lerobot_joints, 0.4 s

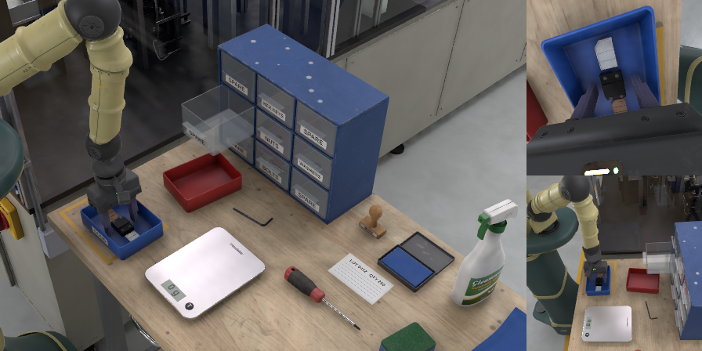R joints 36 51 2 140 29 -16 27, 309 -198 21, -1 -12 -99, -100 0 1, 58. Torso joints 829. Camera -217 -1217 1197, 51 53 -68, 74 -67 3
{"j1.pos": 36.2, "j2.pos": 50.9, "j3.pos": 2.2, "j4.pos": 139.9, "j5.pos": 28.6, "j6.pos": -16.3, "j7.pos": 27.4, "grip.pos": 53, "t1.pos": 829.0}

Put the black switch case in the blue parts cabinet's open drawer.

{"j1.pos": 36.1, "j2.pos": 50.8, "j3.pos": 2.2, "j4.pos": 139.9, "j5.pos": 28.7, "j6.pos": -16.1, "j7.pos": 27.4, "grip.pos": 21, "t1.pos": 829.0}
